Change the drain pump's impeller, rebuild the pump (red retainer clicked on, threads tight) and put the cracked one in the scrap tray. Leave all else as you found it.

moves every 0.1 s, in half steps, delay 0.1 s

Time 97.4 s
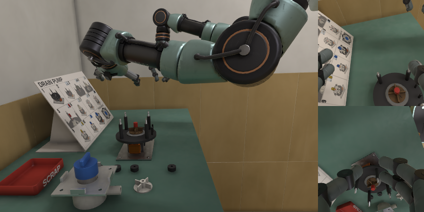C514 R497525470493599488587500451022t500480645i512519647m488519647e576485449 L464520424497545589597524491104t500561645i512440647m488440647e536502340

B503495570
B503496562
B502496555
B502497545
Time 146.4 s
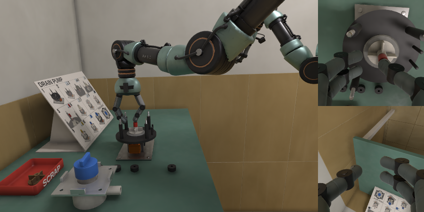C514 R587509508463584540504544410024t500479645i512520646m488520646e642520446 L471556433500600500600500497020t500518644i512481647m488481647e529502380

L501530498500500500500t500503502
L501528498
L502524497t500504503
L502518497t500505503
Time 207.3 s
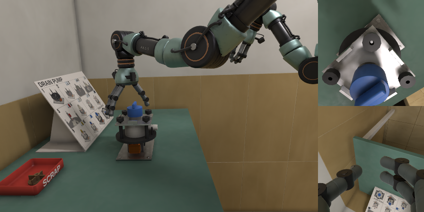C514 R586509508463584540504544410024t500479645i512520646m488520646e642520446 L470549438500600500573500568126t500584640i512417642m488418642e528498384

L505516489
L492508474
L486502461
L510500469
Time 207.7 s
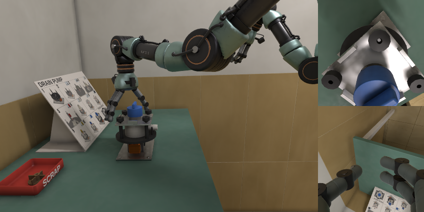C514 R586509508463584540504544410024t500479645i512520646m488520646e642520446 L469552435500600500573500568126t500584640i512417642m488418642e528500382

L535500482
L540500480
L532500463498504499500
L508496456t500495503
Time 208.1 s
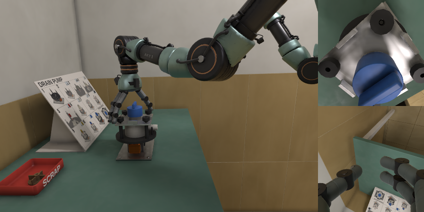C514 R586509509463584539504544410024t500479645i512520646m488520646e642520446 L474552431500600501572500570126t500589638i512417642m488418642e532505377

L497498463t500493504
L524500496t500491505
L557504530t500490506
L533502549t500495503
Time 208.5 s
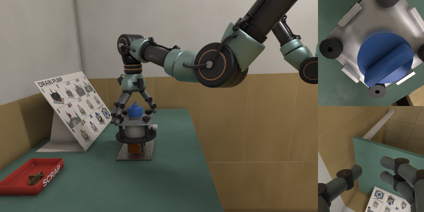C514 R586509507463584540504544410024t500479645i512520646m488520646e642520446 L479552427500600501573500568126t500584640i512417642m488418642e534508372

L485498547t500501500
L464494555i500508504
L460496550i500513507
L453492511t500501499i500512507
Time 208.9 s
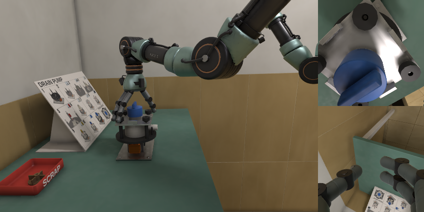C514 R586508507463584540504544410024t500479645i512520646m488520646e642520446 L476553436500600499571501570126t500583641i512413639m488408636e534504381

L458494465i500503502m500512507
L491496457i500499500m500506503
L529496473m500502501
L536498475i500498499m500499500
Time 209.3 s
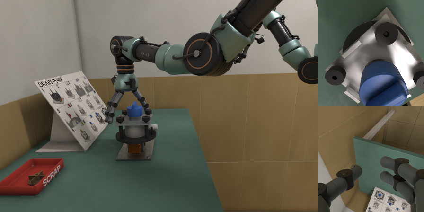C514 R586509508463584540504544410024t500479645i512520646m488520646e642520446 L470552433499600501572500569126t500583641i512419643m488419642e529502379

L528502463
L505498458
L495498466t500493504
L523500498t500491505
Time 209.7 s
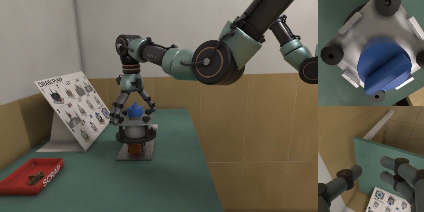C514 R587509508463584540504544410024t500479645i512520646m488520646e642520446 L475552427500600501573500568126t500590637i512418642m488417642e533507373

L555502529t500490505
L533502546t500496502
L487498548t500501500
L464494555t500503499i500508504
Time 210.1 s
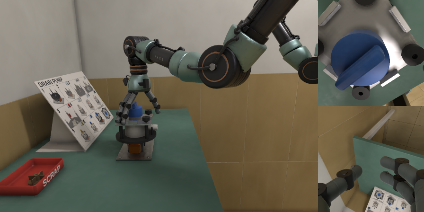C514 R586509508463584540504544410024t500479645i512520646m488520646e642520446 L480553431500600499572501570126t500581642i512408636m488417642e537509376

L460496550i500513507
L452494513i500513507m500506503
L456496465i500504502m500512506
L490498456i500499500
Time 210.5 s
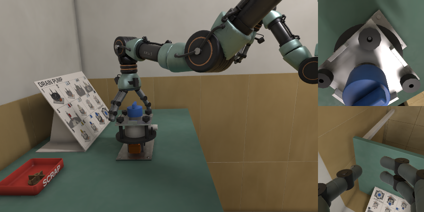C514 R586509508463584540504544410024t500479645i512520646m488520646e642520446 L471553436500600500572500569126t500584641i512420643m488415641e530500383

L530496471m500501501
L536498475i500498499m500499500
L528500463i500499499
L505498458t500495503
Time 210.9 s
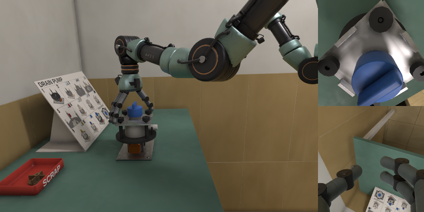C514 R586509508463584540504544410024t500479645i512520646m488520646e642520446 L474553431500600501572500569126t500589638i512418642m488418642e532505377

L495498466t500493504
L524500496t500491505
L555502529t500490505
L531502545t500496502
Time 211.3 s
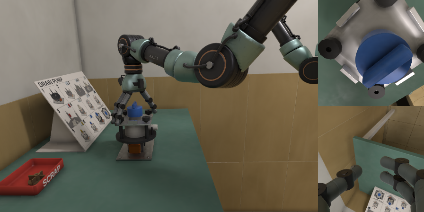C514 R586509507463584540504544410024t500479645i512520646m488520646e642520446 L479553427500600501573500568126t500583641i512418642m488418642e534508372

L485498547t500501499
L463494557i500507504
L461496556t500503499i500512508
L464494532i500512506
